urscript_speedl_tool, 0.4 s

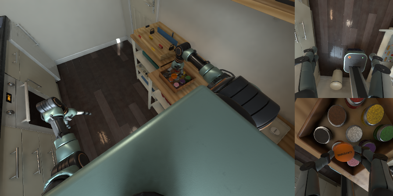R 222 626 556, 1 100 0, 98 -1 -18, 47, tips 0 -32 145, 12 31 146, -12 32 146. L -479 677 197, 0 100 0, 82 0 58, 126, tips 0 75 145, 12 -74 147, -12 -74 147. Base. Camera 1574, 0 88 48, 100 0 0

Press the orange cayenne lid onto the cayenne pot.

speedl(in_tool([0.000, -0.003, 0.000, 0.00, 0.00, 0.00]), a=5) # right
rq_move(191) # right
set_thumb([0.000, 0.000, 0.000]) # right
set_index([0.000, 0.000, 0.000]) # right
set_middle([0.000, 0.000, 0.000]) # right
speedl(in_tool([0.002, -0.002, 0.002, 0.00, 0.00, 0.00]), a=5) # left
rq_move(0) # left
set_thumb([0.000, 0.000, 0.000]) # left
set_index([0.000, 0.000, 0.000]) # left
set_middle([0.000, 0.000, 0.000]) # left
set_base([0.000, 0.000, 0.000])
